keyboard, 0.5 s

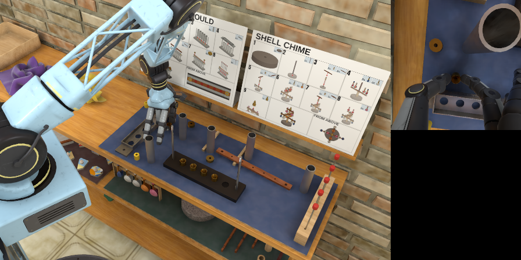R -92 1039 1109, 16 98 -7, -43 0 -90, 20, tips 0 -23 176, 30 124 157, 0 21 179, -30 124 157. Camera 1078, 1 70 72, 100 -1 0

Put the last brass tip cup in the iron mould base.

> r9 s1 x17 thumb 0 15 -5 index 0 -13 11 middle 0 -20 -7 ring 0 -13 11
